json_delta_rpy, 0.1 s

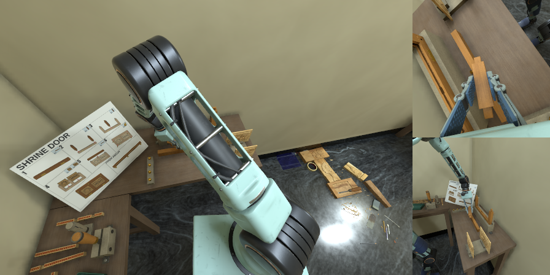R 479 243 102, 14 -32 -94, -98 12 -18, 29. Base. Camera -6 133 793, 60 -2 -80, -3 -100 0

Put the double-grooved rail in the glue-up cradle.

{"arm": {"position": {"x": 7.6, "y": -1.1, "z": 7.6}, "rotation": {"roll": 3.2, "pitch": -1.4, "yaw": -2.3}, "grip": 0.13}}
